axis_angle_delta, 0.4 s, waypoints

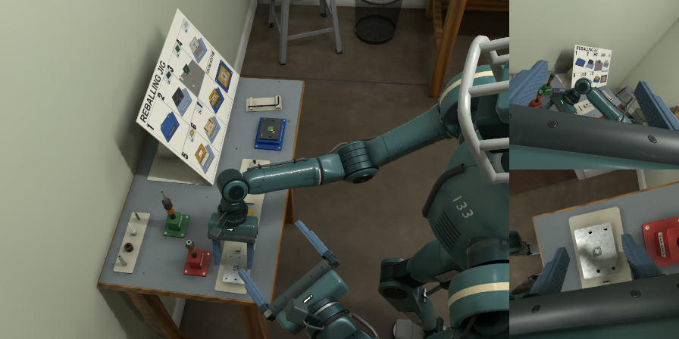R 567 38 56, 1 47 -88, 100 0 1, 67. L 425 190 446, 66 -75 -7, -70 -65 30, 110. Base. Camera 325 569 1240, 16 -55 -82, -98 -16 -9

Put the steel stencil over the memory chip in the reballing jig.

right position: 0.0 0.0 -3.0; rotation: -0.04 0.16 0.99 0.5
left position: 0.0 0.0 0.0
base: 0.0 0.0 0.0
